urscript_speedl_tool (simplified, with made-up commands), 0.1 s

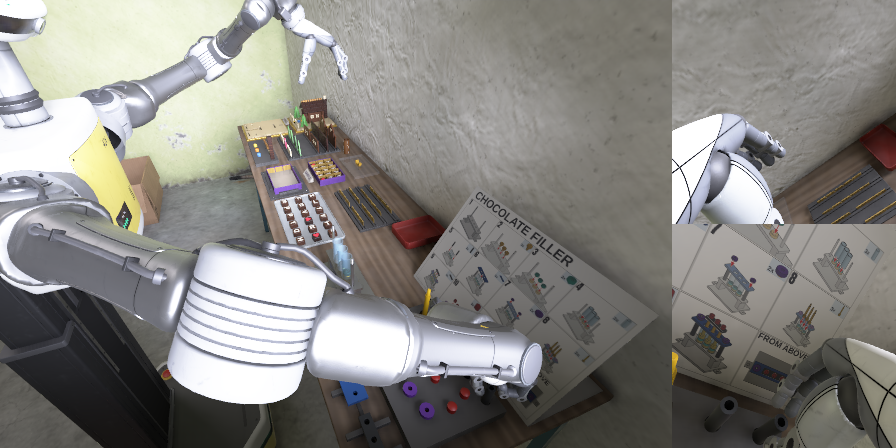R 263 622 307, 0 100 0, 100 0 6, 27, tips 15 29 134, 26 73 135, 7 73 135, -11 44 72. L -46 225 988, 0 100 0, -94 0 -33, 104, tips 9 10 133, 25 -112 135, 6 -113 135, -11 -113 131. Base. Camera 697, -2 60 80, 100 4 0

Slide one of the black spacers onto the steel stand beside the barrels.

right: speedl(in_tool([0.000, 0.000, 0.000, 0.00, 0.00, 0.00]), a=5)
right: rq_move(202)
right: set_thumb([0.007, 0.042, 0.000])
right: set_index([0.000, -0.040, 0.000])
right: set_middle([0.000, -0.030, 0.000])
right: set_ring([0.000, 0.000, 0.000])
left: speedl(in_tool([0.000, 0.000, 0.000, 0.00, 0.00, 0.00]), a=5)
left: rq_move(0)
left: set_thumb([0.000, 0.000, 0.000])
left: set_index([0.000, 0.000, 0.000])
left: set_middle([0.000, 0.000, 0.000])
left: set_ring([0.000, 0.000, 0.000])
set_base([0.000, 0.000, 0.00])
